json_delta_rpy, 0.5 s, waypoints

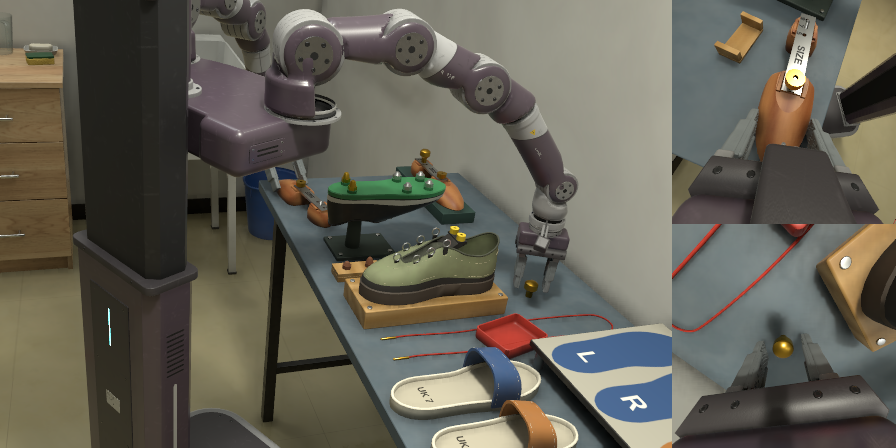R 476 -482 834, 1 0 -100, -55 83 -1, 48. L 430 181 825, -18 -69 -70, -97 25 1, 70. Base. Camera -788 -989 1563, 69 57 -44, 67 -74 10

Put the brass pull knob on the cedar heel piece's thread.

{"right": {"position": {"x": 0.3, "y": -0.2, "z": -3.1}, "rotation": {"roll": -0.1, "pitch": -0.1, "yaw": 0.0}, "grip": 0.08}, "left": {"position": {"x": 0.3, "y": -0.4, "z": -0.9}, "rotation": {"roll": -0.1, "pitch": -0.3, "yaw": 0.0}, "grip": 0.71}, "base": {"forward": -0.1, "left": 0.1, "turn_left": 0.0}}
